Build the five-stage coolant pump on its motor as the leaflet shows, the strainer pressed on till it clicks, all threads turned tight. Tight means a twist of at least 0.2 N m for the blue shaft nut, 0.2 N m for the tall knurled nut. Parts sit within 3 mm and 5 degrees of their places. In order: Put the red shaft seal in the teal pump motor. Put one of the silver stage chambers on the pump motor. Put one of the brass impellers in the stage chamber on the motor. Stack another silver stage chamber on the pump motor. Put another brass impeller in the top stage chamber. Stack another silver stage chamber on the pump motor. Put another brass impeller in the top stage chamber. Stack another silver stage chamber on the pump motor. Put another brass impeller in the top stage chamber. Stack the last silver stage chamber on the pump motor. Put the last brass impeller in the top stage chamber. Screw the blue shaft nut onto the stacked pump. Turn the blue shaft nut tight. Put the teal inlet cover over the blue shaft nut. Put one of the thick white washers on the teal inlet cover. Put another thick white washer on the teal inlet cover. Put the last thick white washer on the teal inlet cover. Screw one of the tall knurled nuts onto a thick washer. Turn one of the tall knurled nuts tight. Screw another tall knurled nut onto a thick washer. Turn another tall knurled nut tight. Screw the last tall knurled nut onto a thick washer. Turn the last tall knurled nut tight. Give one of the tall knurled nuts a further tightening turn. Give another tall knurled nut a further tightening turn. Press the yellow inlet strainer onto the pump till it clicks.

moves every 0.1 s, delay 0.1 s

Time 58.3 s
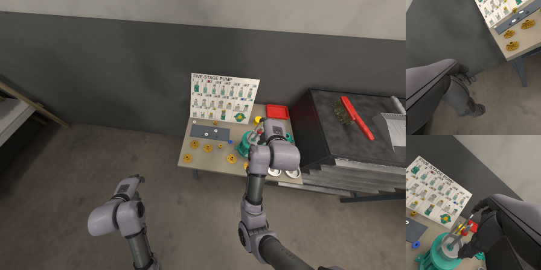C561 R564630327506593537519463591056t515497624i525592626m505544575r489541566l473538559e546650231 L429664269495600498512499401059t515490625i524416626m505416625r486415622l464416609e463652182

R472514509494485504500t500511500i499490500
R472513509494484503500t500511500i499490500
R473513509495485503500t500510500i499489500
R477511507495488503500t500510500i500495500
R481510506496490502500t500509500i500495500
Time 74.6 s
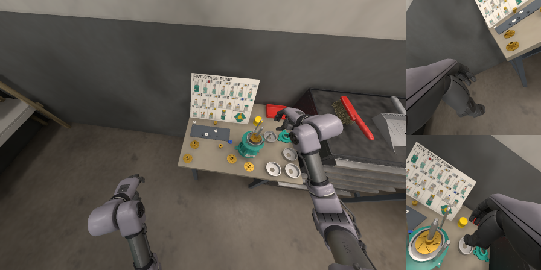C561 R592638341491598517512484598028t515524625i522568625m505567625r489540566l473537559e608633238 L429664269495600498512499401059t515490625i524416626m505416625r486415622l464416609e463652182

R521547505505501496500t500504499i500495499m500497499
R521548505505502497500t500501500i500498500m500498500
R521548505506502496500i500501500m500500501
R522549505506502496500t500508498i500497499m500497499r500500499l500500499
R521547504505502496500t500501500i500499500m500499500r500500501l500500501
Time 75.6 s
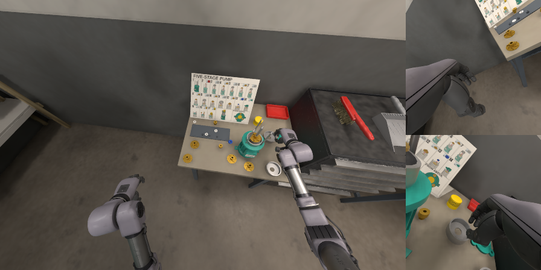C561 R613682346504594533513467593014t515533623i522563625m505562624r489540565l473538558e601641227 L429664269495600498512499401059t515490625i524416626m505416625r486415622l464416609e463652182

R505512501i500502500m500503501
R502506501501501499500l500500501
Rt500498500
hold
hold
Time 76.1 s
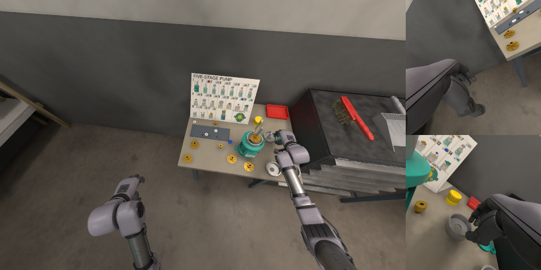C561 R614685347506594534514465593021t515529624i522565625m505565625r489540566l473538559e600642227 L429664269495600498512499401059t515490625i524416626m505416625r486415622l464416609e463652182

hold
R497505500
R494511501
R492516501499500501500
R492518502
R494518501
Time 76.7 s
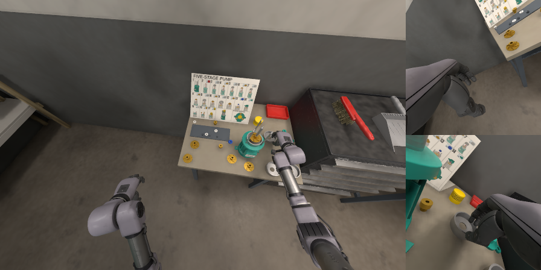C561 R611691347505594533514466593021t515529624i522565625m505565625r489540566l473538559e595644229 L429664269495600498512499401059t515490625i524416626m505416625r486415622l464416609e463652182

R497515500t500502500i500499500m500499500
R499512500t500505500i500496500m500495500
R500510500t500505500
Rt500505500i500496500m500495500
Rt500504500i500496500m500495500
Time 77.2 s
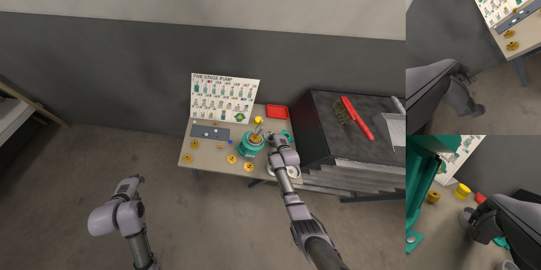C561 R610697347505594533514466593011t515534624i522561625m505560625r489540566l473538559e592645230 L429664269495600498512499401059t515490625i524416626m505416625r486415622l464416609e463652182

R500500500t500504500i500496500m500495500
Rt500504500i500495500m500495500
Rt500499500i500495500m500495500
Rt500499500i500495500m500499500
Rt501508498i500497499m500496498
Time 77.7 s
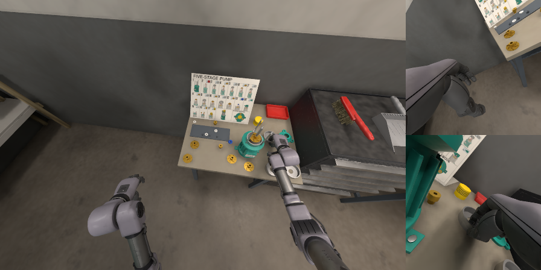C561 R610697347505594534514466593004t515535625i521554626m505554626r489540566l473538559e592645230 L429664269495600498512499401059t515490625i524416626m505416625r486415622l464416609e463652182

Rt503525490i499491495m500490494r500500498l500500498
Rt505538481i499484492m500483490r500500497
Rt506539477i498481490m500481488r500500497l500500497
R501495501t506537479m500480488r500500497
R500488501i498480490r500500497l500500498
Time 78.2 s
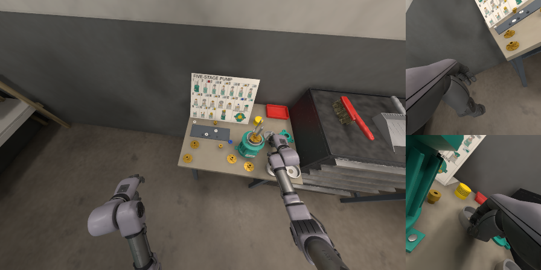C561 R610697347505594533514467593000t515541623i521554625m505554625r489540562l473538556e592645230 L429664269495600498512499401059t515490625i524416626m505416625r486415622l464416609e463652182

R499480500r500500497l500500498
R497475499501500500500m500480487r500501497l500500498
R494469497501501500500
R491464495501501500500r500501498l500501498
R488457494502502500500
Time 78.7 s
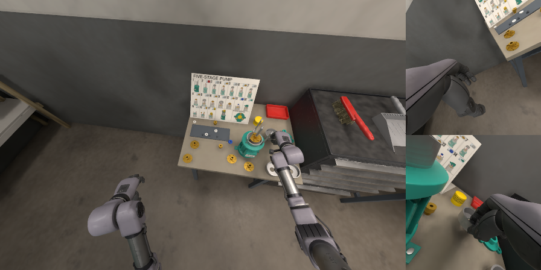C561 R608683346505594534515466593000t515541623i521554625m505554625r488541558l473538554e597644226 L429664269495600498512499401059t515490625i524416626m505416625r486415622l464416609e463652182

R485452493502502500500r500501498l500501498
R483448492502502500500
R482445491501502500500
R483445491501502499500r500501499l500501499
R483446492502502499500
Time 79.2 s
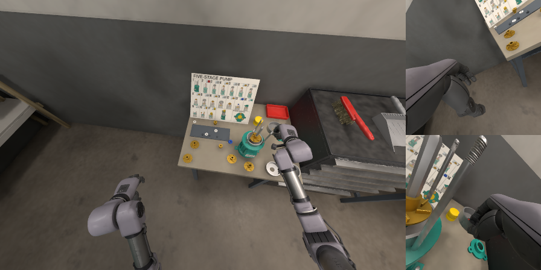C561 R599657341507593536518464591000t515541623i521554625m505554625r488542556l472539551e600642223 L429664269495600498512499401059t515490625i524416626m505416625r486415622l464416609e463652182

R482446493502502500500
R483448493501502500500
R484452493501502500500
R485459493
R487469494501501500500
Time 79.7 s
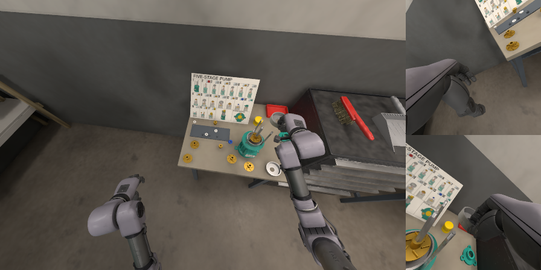C561 R592633338508592538522462590000t515541623i521554625m505554625r488543555l472540551e598642229 L429664269495600498512499401059t515490625i524416626m505416625r486415622l464416609e463652182

R488476495
R487485494501501499500
R484492492
R477497489501501500500
R470498485501501500500
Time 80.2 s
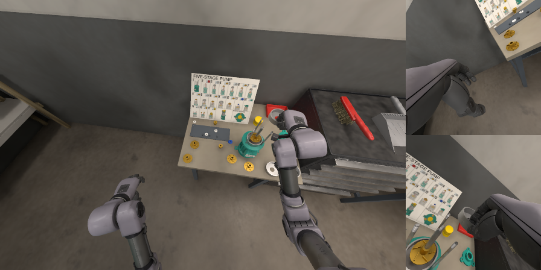C561 R583624333510592539523460589000t515541623i521554625m505554625r488543555l472540551e581647236 L429664269495600498512499401059t515490625i524416626m505416625r486415622l464416609e463652182

R467499484501501500500
R470499485501501500500
R477499489
R485499492501501499500t505535480m500479486
R491499496
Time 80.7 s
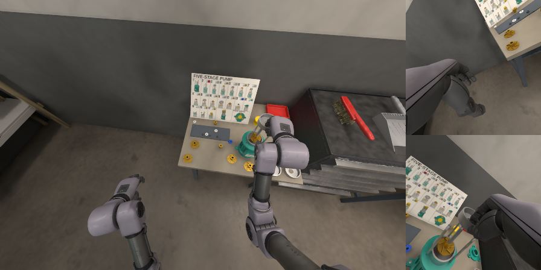C561 R569624326511591540524459588000t515541623i521554625m505554625r488543555l472540551e550650233 L429664269494600498512499401059t515490625i524416626m505416625r486415622l464416609e463652182

R496500498
hold
hold
hold
hold
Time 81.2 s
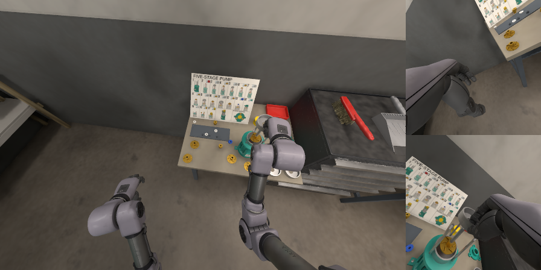C561 R568624326511591540525459588000t515541623i521554625m505554625r488543555l472540551e547650233 L429664269495600498512499401059t515490625i524416626m505416625r486415622l464416609e463652182

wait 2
R500500500
R499502501
R498504501500500499500
R498505500
R499504500
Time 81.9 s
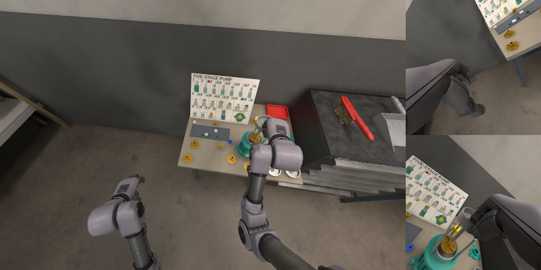C561 R567626326512591539524459588000t515541623i521554625m505554625r488543555l472540551e546650231 L429664269495600498512499401059t515490625i524416626m505416625r486415622l464416609e463652182

R500504500501500499500
R500504500
R500505500
R500505500
R500504500
